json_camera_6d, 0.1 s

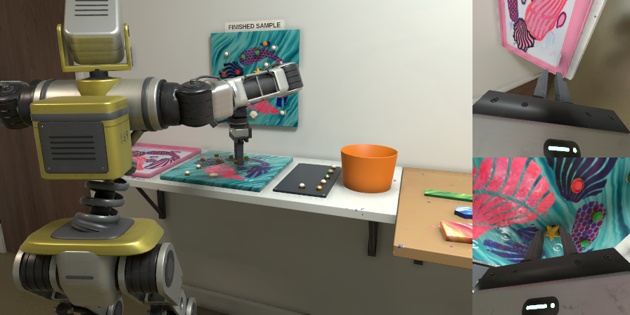R 10 6 1407, 2 96 27, -21 -26 94, 32. L -563 -75 1393, 26 64 72, -32 76 -56, 14. Base. Camera 416, -2 -96 -27
{"right": {"position": [0.010, 0.006, 1.407], "rotation": [-0.978, 0.077, -0.194, -0.208, -0.257, 0.944], "gripper": 0.032}, "left": {"position": [-0.563, -0.075, 1.393], "rotation": [0.911, 0.086, -0.404, -0.323, 0.760, -0.565], "gripper": 0.014}, "base": [0.000, 0.000, 0.000]}

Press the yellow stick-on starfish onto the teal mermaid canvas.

{"right": {"position": [0.010, 0.014, 1.409], "rotation": [-0.978, 0.078, -0.194, -0.208, -0.258, 0.944], "gripper": 0.023}, "left": {"position": [-0.563, -0.075, 1.393], "rotation": [0.910, 0.086, -0.405, -0.323, 0.759, -0.565], "gripper": 0.014}, "base": [0.000, 0.000, 0.000]}
